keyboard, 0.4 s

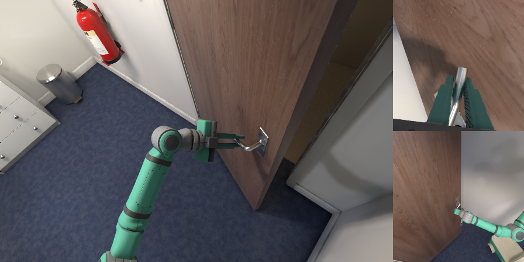R 36 696 336, 78 58 21, 18 -53 83, 18. Camera 1655, -15 86 48, 99 17 0

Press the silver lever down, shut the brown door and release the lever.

> d86 w46 q9 x18
